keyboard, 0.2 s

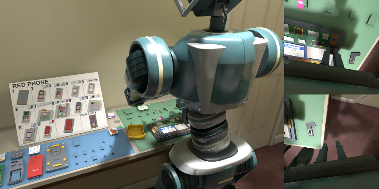R 419 576 1017, 0 100 0, 70 0 72, 27. L 234 623 989, 0 100 0, 93 0 38, 12. Base. Camera 656, 0 44 90, 100 0 0

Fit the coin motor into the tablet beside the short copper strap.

L> d1 f1 x12
